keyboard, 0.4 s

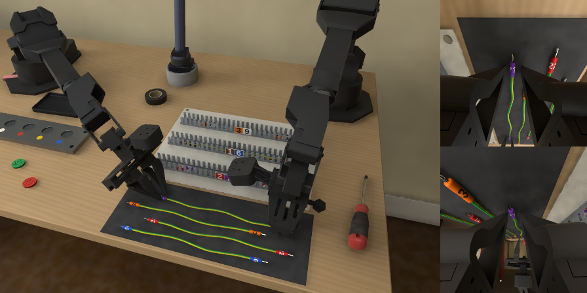R -137 550 480, 57 76 -30, 44 3 90, 16. L 105 553 392, -7 100 3, -34 0 -94, 19. Camera 566, -1 66 75, 100 2 0

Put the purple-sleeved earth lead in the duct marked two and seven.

R> d1 x15 L> x18
